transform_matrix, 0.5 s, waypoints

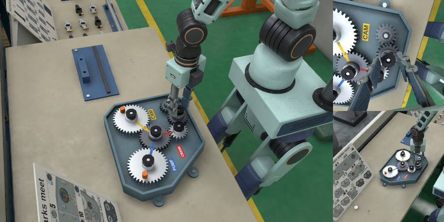R 298 -32 101, 0 -1 -100, -91 -42 0, 40. Base. Camera 605 551 828, -27 -60 -75, -94 34 7
matrix: 0.417 -0.909 -0.002 0.298 -0.909 -0.417 -0.006 -0.032 0.005 0.005 -1.000 0.101; gripper: 0.040
base: 0.000 0.000 0.000

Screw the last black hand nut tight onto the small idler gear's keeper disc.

matrix: 0.417 -0.909 0.000 0.298 -0.909 -0.417 -0.006 -0.032 0.005 0.002 -1.000 0.101; gripper: 0.018
